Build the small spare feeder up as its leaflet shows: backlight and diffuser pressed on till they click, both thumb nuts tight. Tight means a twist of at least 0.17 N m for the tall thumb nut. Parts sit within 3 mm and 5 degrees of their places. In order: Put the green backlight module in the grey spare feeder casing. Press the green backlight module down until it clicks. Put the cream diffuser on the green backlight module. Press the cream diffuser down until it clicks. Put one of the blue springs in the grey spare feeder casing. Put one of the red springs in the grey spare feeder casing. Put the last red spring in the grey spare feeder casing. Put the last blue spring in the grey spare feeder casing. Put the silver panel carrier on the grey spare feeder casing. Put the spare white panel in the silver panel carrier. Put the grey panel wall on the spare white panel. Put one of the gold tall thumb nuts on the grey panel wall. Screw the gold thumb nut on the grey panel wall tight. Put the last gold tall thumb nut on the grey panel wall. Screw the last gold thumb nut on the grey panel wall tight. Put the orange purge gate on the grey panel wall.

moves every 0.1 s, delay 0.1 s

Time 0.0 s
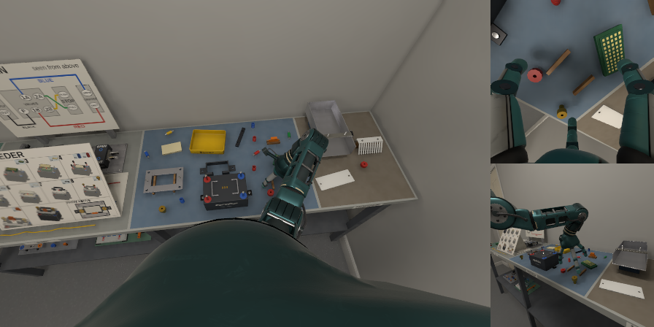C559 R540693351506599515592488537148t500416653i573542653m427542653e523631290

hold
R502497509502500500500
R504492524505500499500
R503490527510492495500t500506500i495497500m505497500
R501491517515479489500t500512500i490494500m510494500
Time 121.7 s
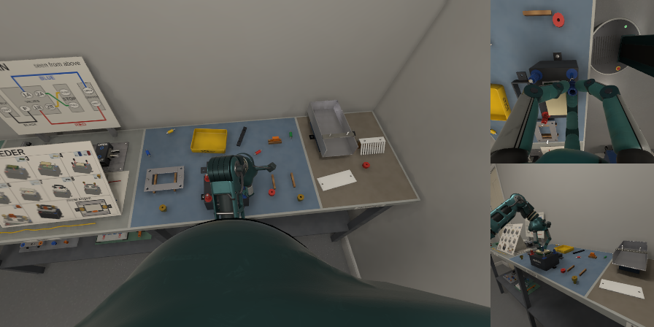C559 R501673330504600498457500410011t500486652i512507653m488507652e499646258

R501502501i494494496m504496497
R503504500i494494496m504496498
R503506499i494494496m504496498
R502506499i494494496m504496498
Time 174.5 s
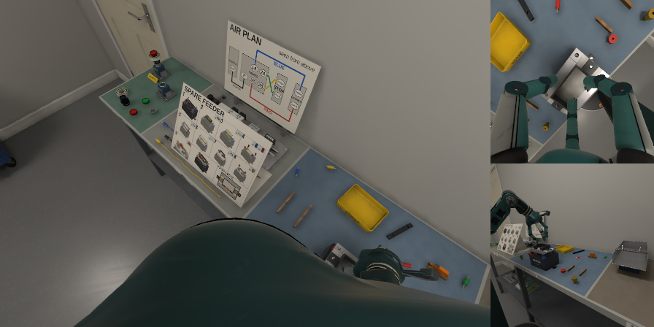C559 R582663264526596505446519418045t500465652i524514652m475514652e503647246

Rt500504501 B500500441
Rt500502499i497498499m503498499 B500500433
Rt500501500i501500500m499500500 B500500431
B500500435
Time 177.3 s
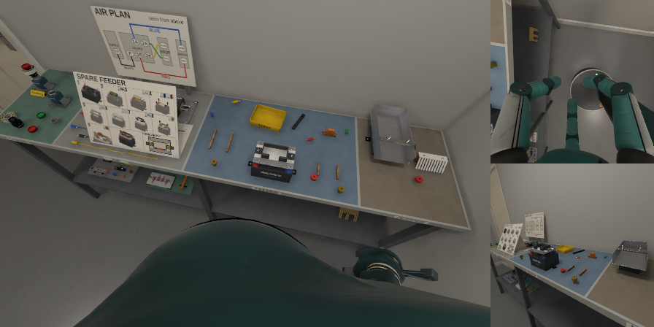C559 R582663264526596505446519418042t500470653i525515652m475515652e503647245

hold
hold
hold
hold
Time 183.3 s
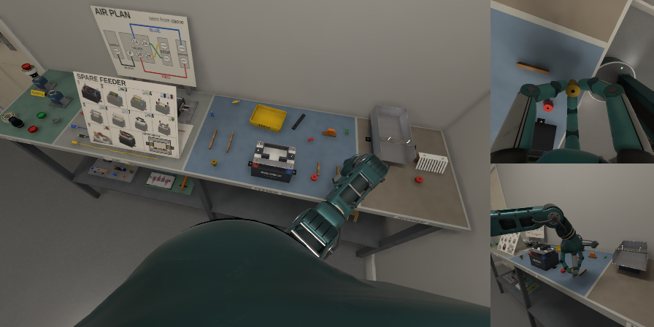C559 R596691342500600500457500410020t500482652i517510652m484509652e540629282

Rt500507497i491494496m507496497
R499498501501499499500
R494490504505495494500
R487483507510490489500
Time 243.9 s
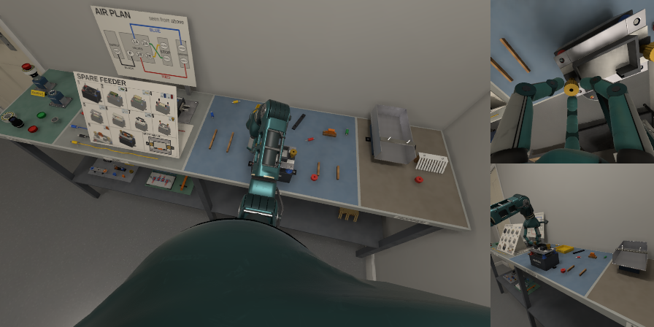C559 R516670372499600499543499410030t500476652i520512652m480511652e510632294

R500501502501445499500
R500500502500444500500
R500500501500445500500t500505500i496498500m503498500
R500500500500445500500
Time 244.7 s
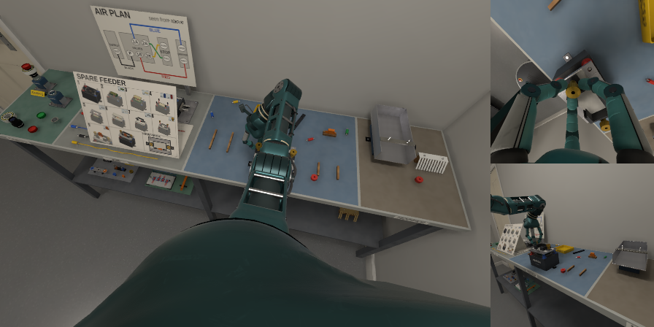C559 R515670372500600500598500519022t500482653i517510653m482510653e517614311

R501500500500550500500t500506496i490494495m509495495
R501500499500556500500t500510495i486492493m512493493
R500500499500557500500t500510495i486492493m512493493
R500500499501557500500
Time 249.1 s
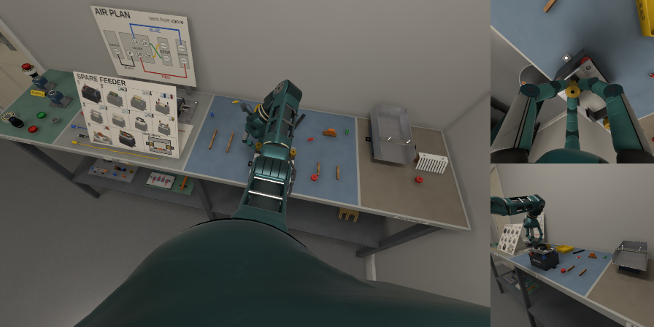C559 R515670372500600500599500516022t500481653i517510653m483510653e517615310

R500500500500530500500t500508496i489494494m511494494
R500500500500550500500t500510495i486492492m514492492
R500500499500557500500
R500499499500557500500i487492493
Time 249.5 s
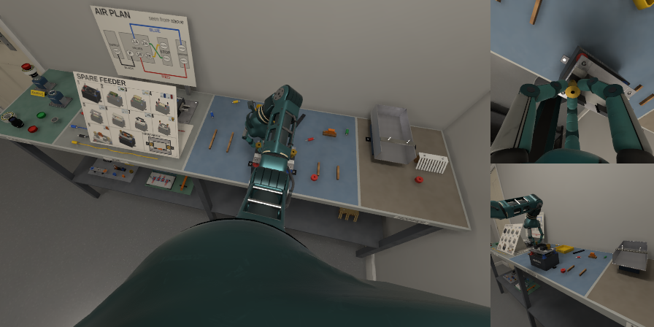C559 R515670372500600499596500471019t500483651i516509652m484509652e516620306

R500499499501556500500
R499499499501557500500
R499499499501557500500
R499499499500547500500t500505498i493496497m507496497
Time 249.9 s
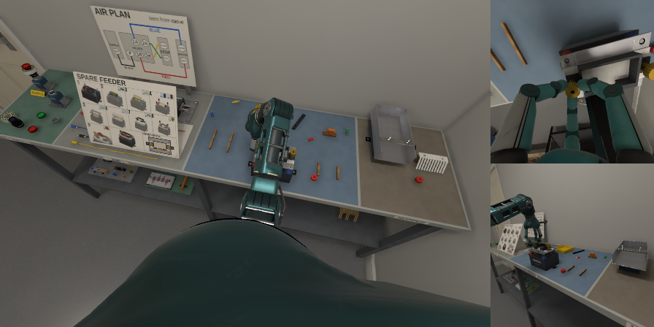C559 R515670372500600500545500411019t500483651i516509652m485509652e511630295

R499499499500527499500t500501500i499500500m500500501
R499499499500512499500t500499500i501500500m499501500
R500500499t500499499i501501499m499501499
Rt500498499i501501499m498501499
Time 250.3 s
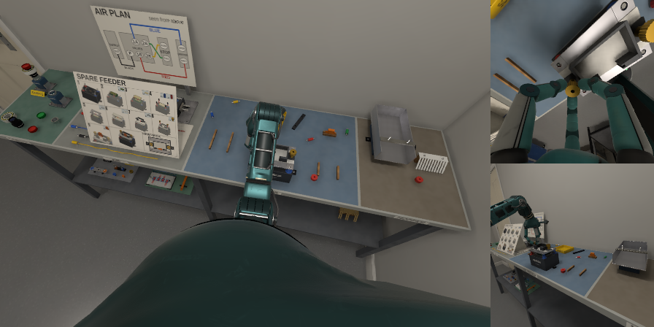C559 R515670372499600500510500401022t500481652i518510652m483510652e508633293

Rt500498500i502501500m498501500
Rt500498500m498501500
R500500500500488500500t500499500i501500500
R500500500500466500500t500499500m498501500
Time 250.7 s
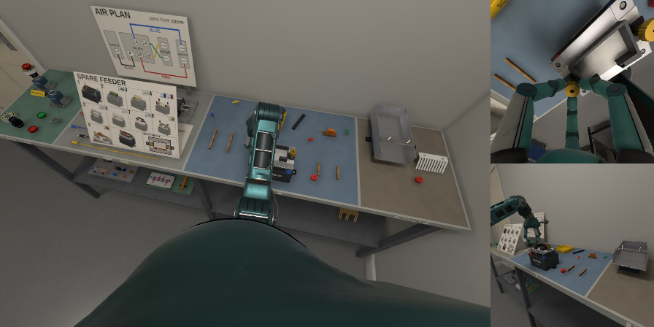C559 R515670372500600500512500401027t500478652i519511652m481511652e508633293

R500500500500450500500t500499500i501500500
R501500501500444500500t500498501
R501500501500443500500
R500499501500443501500
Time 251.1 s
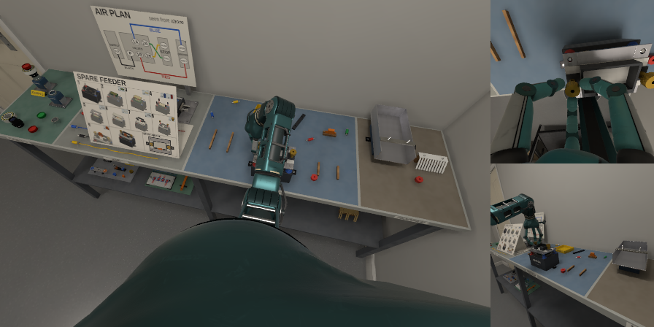C559 R515670372501600500572499431029t500477652i520511652m480512652e512629297

R500499501500443501500t500505500i497498500m503498500
R500499501500443500500i497498501
R500500500500454500500t500505500i497498501m503498501
R499499500500472501500t500500499i496498500m503498500
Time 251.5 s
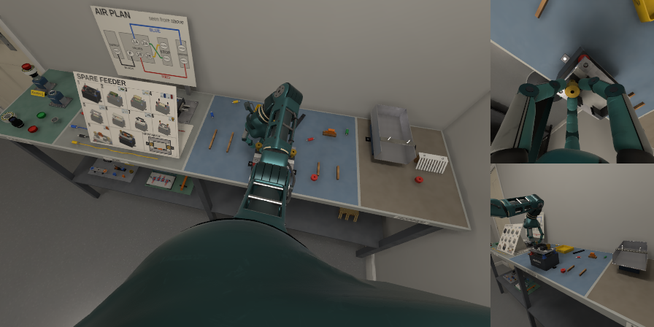C559 R515670372501600500600499505024t500481653i518510653m482510652e516618308

R500500500500501501500t500499500i495497500m504498500
R500500500500531500500t500502499i497498498m502499499
R500500499500550500500t500507498i492496496m507496496
R500500499500556500500t500511496i488493493m512493494
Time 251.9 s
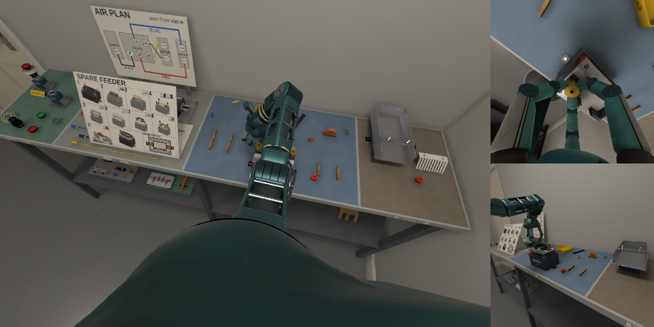C559 R515670372500600500600500491021t500481652i516509653m483510653e517617309

R500500499500557500500t500511495i486492492m514492493
R499500499500558500500i486492492
R499500499500558500500m513493493
R499499499501557500500
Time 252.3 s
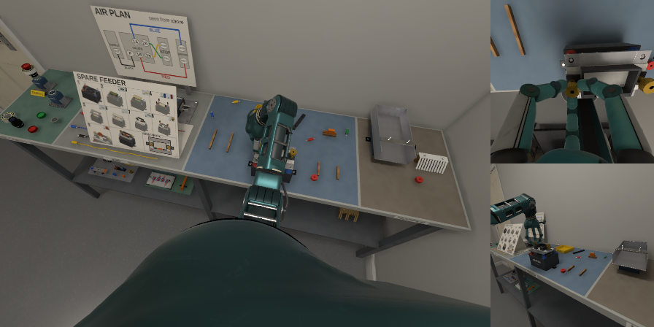C559 R515670372500600499562499422019t500482652i515509652m484509652e513628298

R499499499501547500500t500505498i493496497m507496497
R499499500501528499500t500501500i500500501m501500500
R499499499500500499500t500499500i501500500m499500500
R499500499500470499500t500499500i501501500m499501500
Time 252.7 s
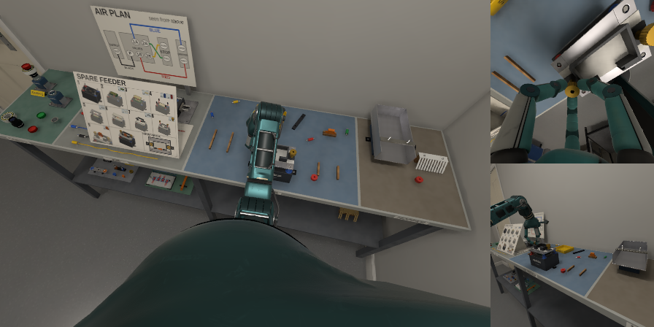C559 R515670373500600500514500401021t500481652i517510653m484510653e508633293

R500501500500451500500t500498499i501501499m498501499
R501500500500444500500t500498499i502501499m497502500
R501500501500444501500t500498499i503501499
R500500502500443501500i502501500
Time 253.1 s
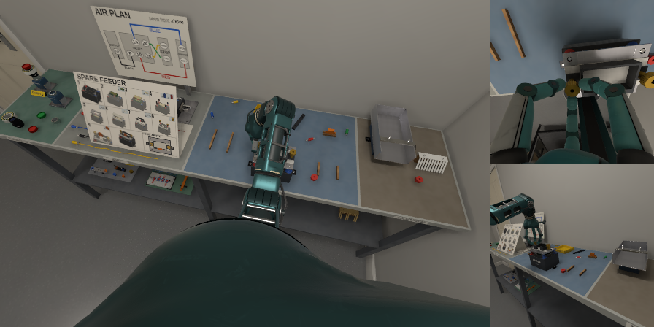C559 R515670372501600500573499431026t500478652i519511652m482511652e512629297

R500500501500443500500t500503501i497498501m504498501
R500499501500443500500t500503501m504498500
R500499500500454501500t500504501i496497500m505497500
R500499500500473501500t500505500i499499499m501500500
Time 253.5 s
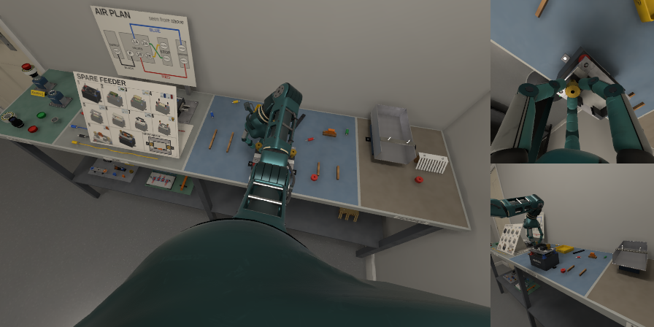C559 R515670372500600500600500505023t500480653i518510653m483510653e516618308

R500500500500501500500t500502499i495497498m504498498
R500500501500530499500t500505497i489494495m508495496
R500500500500550500500t500509495i484491492m514492492
R500500499500556500500m515492492
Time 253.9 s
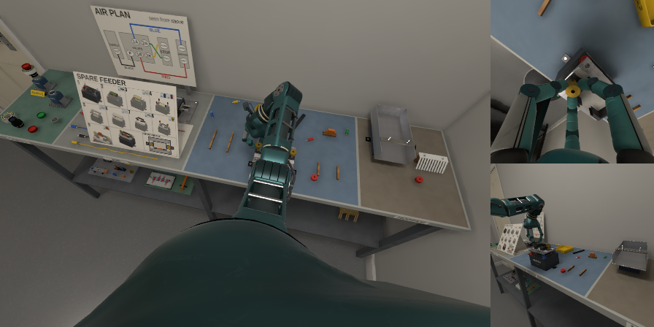C559 R515670372501600500600499491020t500482652i517510653m484509652e517617309

R500499499500557500500
R500499500501557500500t500509496
R500499500501557500500
R499500499501557500500
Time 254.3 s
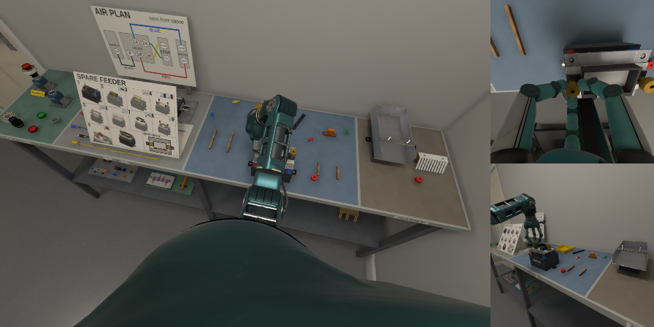C559 R515670372500600499562500421019t500483652i516509653m485509652e513628298

R499500500501546500500t500505498i493496497m507496497
R499500500500527500500t500501500i499500500m500500501
R500499499500512500500t500499500i501500500m499500500
R500500499t500498500i501501500m499501500
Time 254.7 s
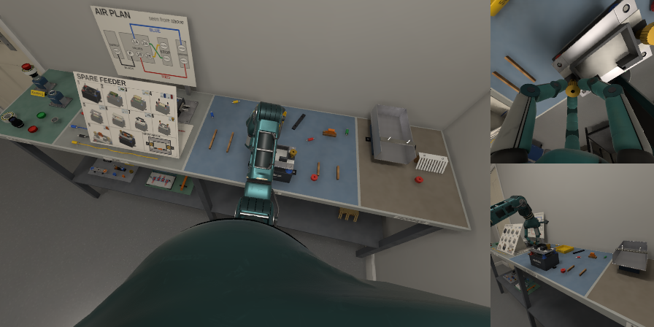C559 R515670373500600500512500401021t500482652i517510653m484509653e508633293

Rt500498499i501501499m499501499
Rt500498499i502501499m498501499
Rt500497500i503502500m498501500
R500500500500493500500t500498500m497502500
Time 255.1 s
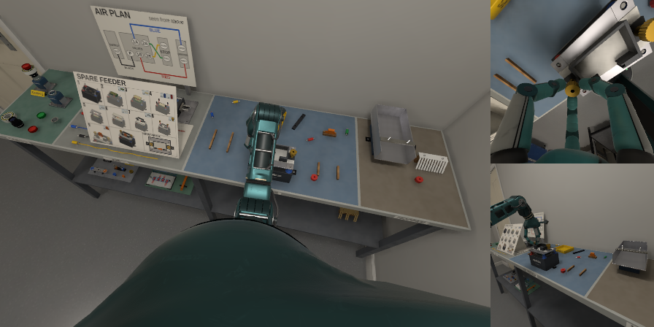C559 R515670372500600500510500401026t500479652i519511652m482510652e508633293

R500500500499473500500i501501500
R500500500499454500500t500499501
R501500501500445500500
R501500501501443500500
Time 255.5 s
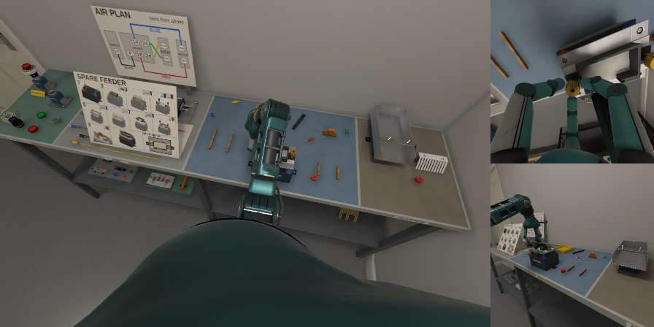C559 R515670372500600499552499415030t500477652i521512652m480512652e510631295

R500499500500443501500
R500499500500443501500t500504500i497498500m503498500
R500500501500443500500t500506500i496498500m504498500
R500500501500449500500t500506500i496498500m504498500
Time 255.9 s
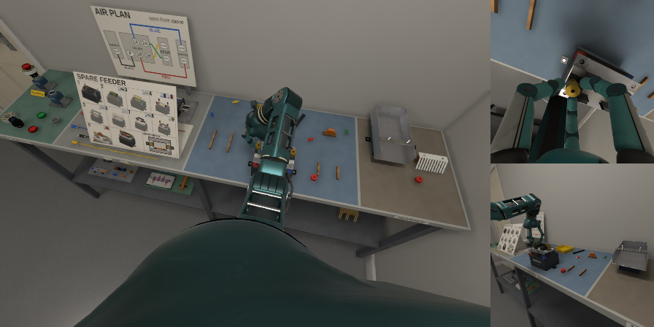C559 R515670372500600500598500480027t500479653i519511652m481511652e516623304

R499499501500467501500t500505500i496498500m504498500
R500499500500491501500t500502499i498499499m502499499
R501500500500522500500t500505497i493496496m507496496
R501500500500545499500t500509495i488493493m512493493
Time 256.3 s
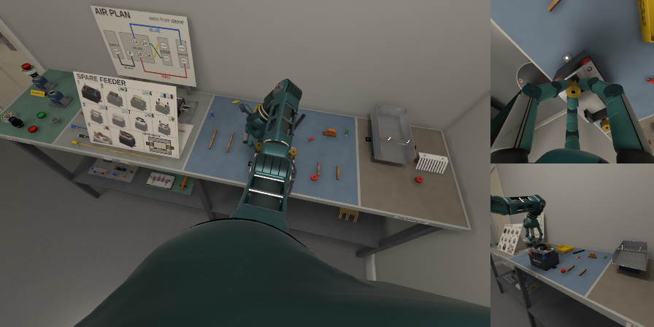C559 R515670372500600500599500514022t500483653i517510653m483510653e517614311

R500500499500556500500t500511495i487492493m514492493
R500499499500558500500
R500499499500557500500
R500499499501557500500
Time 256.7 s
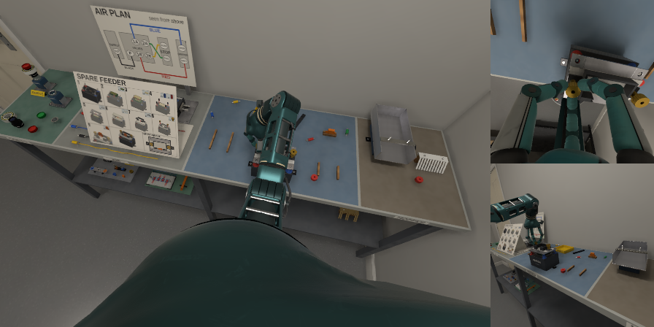C559 R515670372500600499580499440019t500483652i516509652m484509652e515625301

R500499499501557500500
R500499499501551500500t500507497i492495496m508495496
R499499499501534499500t500502499i498499499m502499499
R499499499500510499500t500499500i501500500m499500500
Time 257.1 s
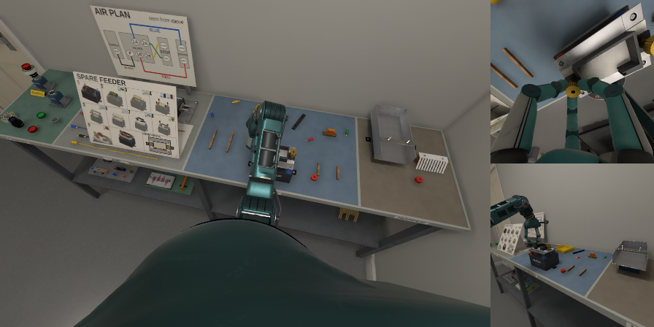C559 R515670372499600500519500402020t500483652i517510652m484509652e509632293

R499500499499478499500t500499500i501501500m499501500
R500500499500455499500t500498500i501501500m498501500
R500500499500445500500t500498500i502501500m498501500
R501499500500443501500t500498499i502501500m498501500
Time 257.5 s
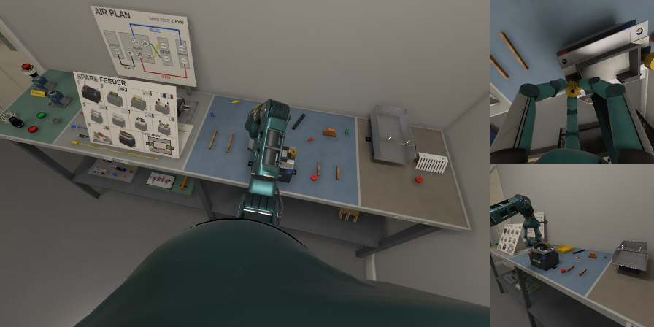C559 R515670372501600500552500415025t500480653i519511652m482510652e510631295

R501499501500443501500
R500500501500443500500t500505500i497498500m503498500
R500500501500443500500t500504500
R500499501500449501500t500504500i496498500m504498500
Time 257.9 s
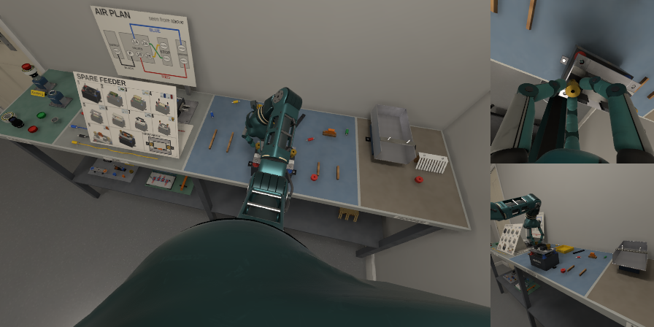C559 R515670372501600500598499480024t500481652i519511652m483510652e515623304

R500499500500467501500t500499500i499499500m499500500
R500499500500491500500t500504499i496497498m505497498
R500500500500522499500t500508496i490494495m510494495
R500500500500545500500
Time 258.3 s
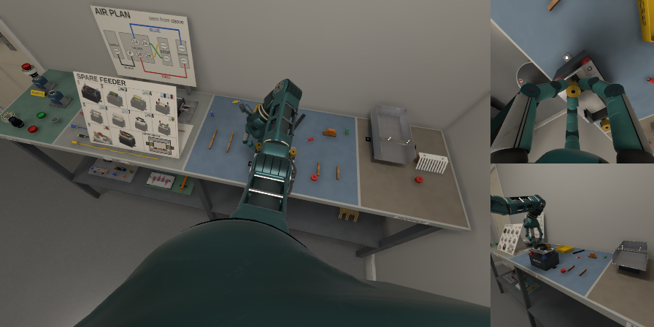C559 R515670372500600500599500514021t500482652i518510653m483510652e517614311

R500500499500556500500
R501500499500558500500t500508496i489493494m511494494
R500500499500557500500t500509496i487493493m512493493
R500499499501557500500t500510496i486492493
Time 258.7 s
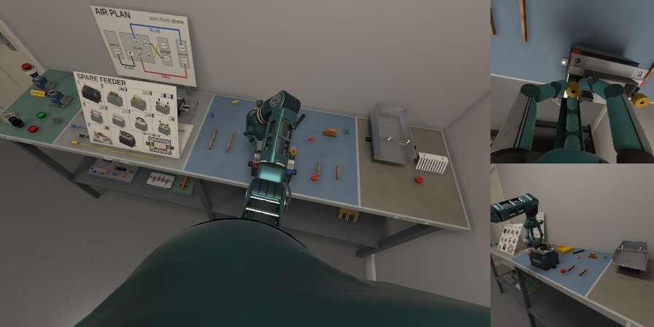C559 R515670372500600499580499440020t500483652i517510652m484509652e515625301

R500499499501557500500
R500499499501551500500t500506497i491495496m508496496
R500499499501534499500t500501499i498499499m502499499
R500499499500516499500t500499500i501500500m499500500
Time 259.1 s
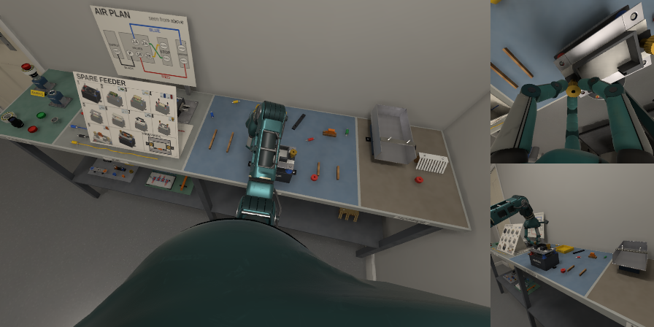C559 R515670372499600500519500402020t500483652i517510652m484509652e509632293

Rt500499500i501501500m499501500
Rt500499500i501501500m498501500
Rt500498500i502501500m498501500
Rt500498499m498501500
R500500499500498500500i501500500
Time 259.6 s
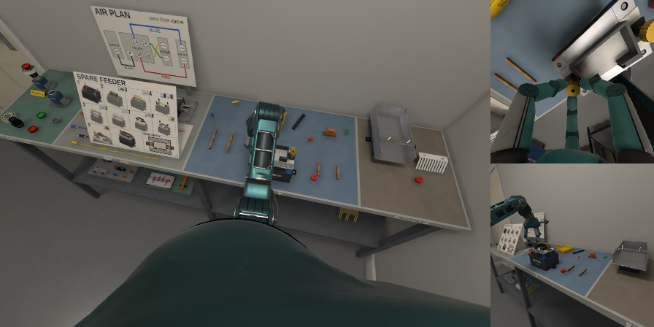C559 R515670373500600500511500401026t500480652i520512653m482510652e508633293

R500500499500480500500t500498500m499501500
R500501499500459500500t500498501m498501501
R501500501500447500500
R501500501500444500500
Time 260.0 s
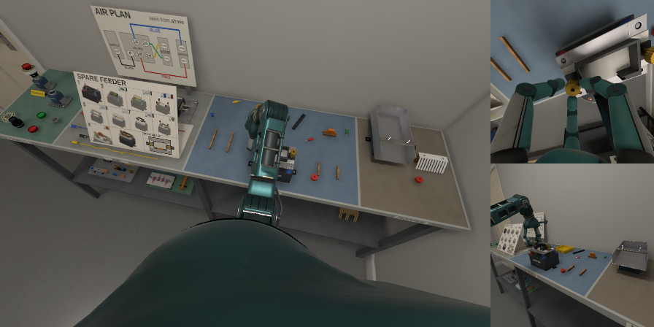C559 R515670372500600500547500412029t500477652i520512652m480511652e510632294

R501500501500443500500t500499500
R500500501500443501500t500502500i498499500m502499500
R500499501500443501500t500505500i496498500m505497500
R500499501500445501500t500505500i496498500
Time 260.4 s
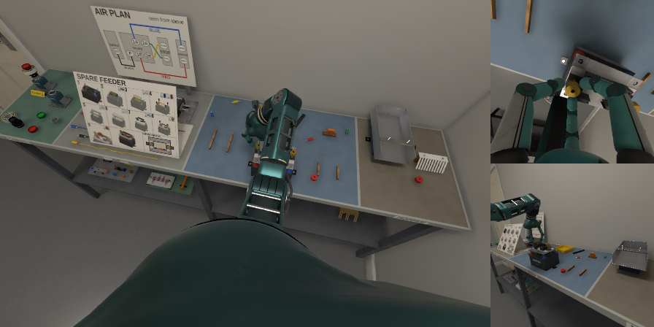C559 R515670372500600500596500474028t500478653i519511652m481511653e515624303

R499499500500461500500t500505500i496498500m505497500
R499500500500482500500t500501499i499499499m502499499
R500500500500513500500t500504498i493496497m507496497
R500500500500540500500t500508496i488493493m512493493
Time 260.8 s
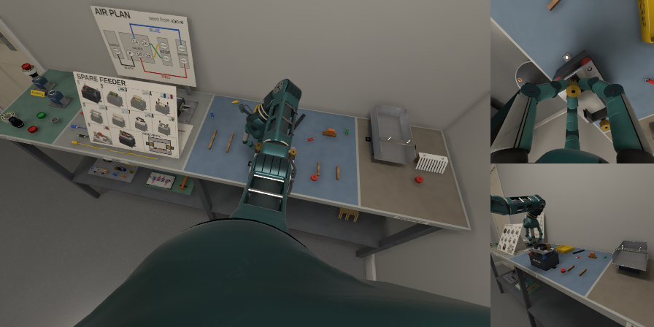C559 R515670372500600500599500517022t500482652i518510653m484510653e517614311

R500500500500554500500t500510495i485492492m515492492
R500500499500557500500
R500499499500557500500
R500499499500557500500
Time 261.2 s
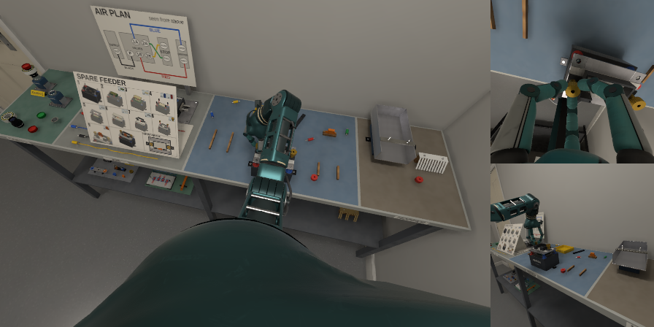C559 R515670372500600499584499445019t500483652i516509652m485509652e515625302

R500499500501557500500
R499500499501555500500t500507497i489494495m511494494
R499499499501539500500t500503499i496498498m504498498
R499499499500518499500t500499500i501500500m499500500
